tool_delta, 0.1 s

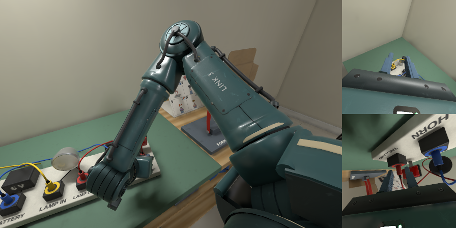R -98 379 336, 9 60 80, -99 0 12, 31. L -411 155 149, -87 43 23, 26 0 97, 31. Base. Head -43 32. Camera 453, 0 53 85, 100 0 0

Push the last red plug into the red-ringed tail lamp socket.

R495500471500500500500 L500500500 B500500500
